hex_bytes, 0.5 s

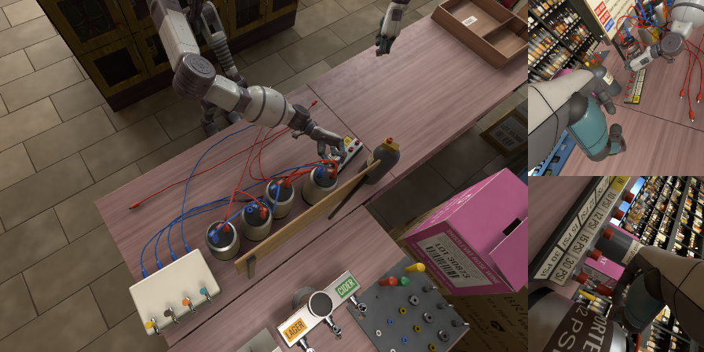R 339 1056 520, 21 11 -97, 98 3 21, 0, tips 24 47 133, 27 66 137, 9 56 78. L 495 862 943, 0 100 0, 11 0 99, 11, tips 24 -36 133, 26 -80 135, 9 -55 93. Base. Camera 1184, 4 91 40, 100 -4 0

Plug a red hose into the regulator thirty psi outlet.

86E7FA7D7800800800FFA800800800800800800800800800800800800800800800E95800800800800800800800800800800800800
